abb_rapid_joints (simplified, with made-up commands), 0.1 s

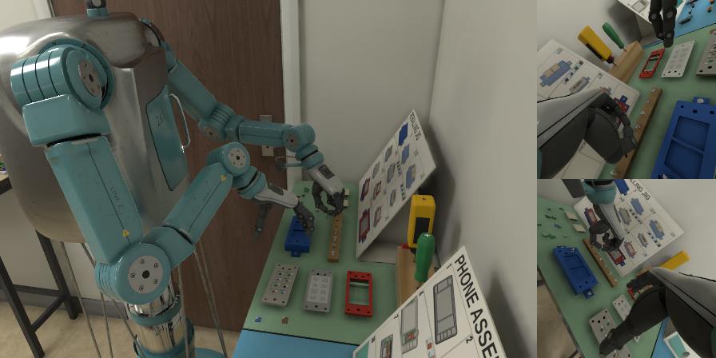R joints 13 21 -49 124 -6 -89 48, 357 -81 118, 0 0 -100, 100 9 0, 96, tips 15 -12 123, 21 106 124, 4 106 125. L joints 31 17 -44 83 36 -56 -8, 491 62 64, 2 -1 -100, -71 70 -2, 0, tips 17 -36 106, 19 -52 108, 7 -44 65. Torso joints 459. Base. Camera 328 -820 624, 1 89 -45, 100 -4 -6
T_ROB_R: MoveAbsJ [12.8,20.5,-49.2,123.6,-5.7,-89.2,47.8], v10, fine, tool0;
T_ROB_R: g_MoveTo 96.0;
T_ROB_R: Set_thumb [15.0,-12.0,123.1];
T_ROB_R: Set_index [21.2,105.6,124.2];
T_ROB_R: Set_middle [4.0,106.3,125.3];
T_ROB_L: MoveAbsJ [31.3,17.0,-43.7,82.7,36.0,-55.9,-7.6], v10, fine, tool0;
T_ROB_L: g_MoveTo 0.0;
T_ROB_L: Set_thumb [17.4,-36.3,105.9];
T_ROB_L: Set_index [19.3,-52.4,108.4];
T_ROB_L: Set_middle [6.8,-43.8,64.9];
Set_torso [458.9];
Set_base [0.0,0.0,0.0];

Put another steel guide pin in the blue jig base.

T_ROB_L: MoveAbsJ [24.6,17.2,-45.0,93.3,28.3,-57.0,-1.0], v500, fine, tool0;
T_ROB_L: Set_thumb [18.0,-41.0,104.0];
T_ROB_L: Set_index [20.3,-47.3,105.5];
T_ROB_L: Set_middle [6.8,-44.8,62.9];
